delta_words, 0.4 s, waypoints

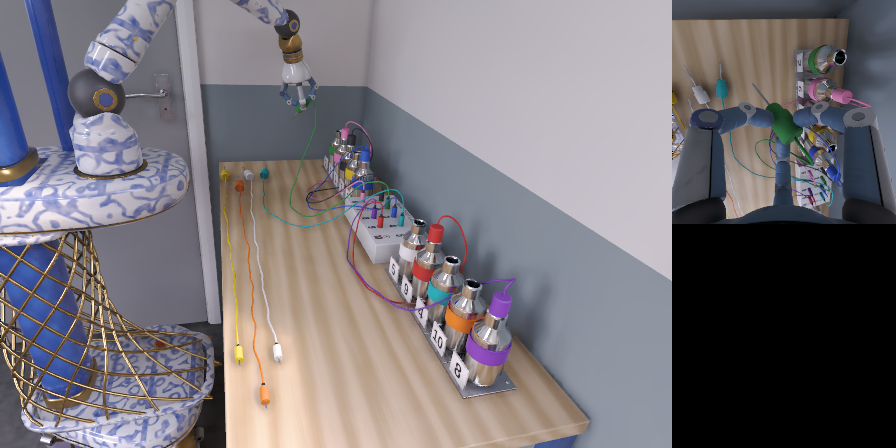R -88 313 1381, 18 95 24, 93 -9 -35, 26, tips 0 -21 131, 19 9 132, -19 9 132. Base. Camera 559, 3 47 88, 100 -6 0

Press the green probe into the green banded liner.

R right 57 up 15 away 61 tipnear 8 ccw 17 tipright 15 close 15t500505497i489496494m511496495 B500500500
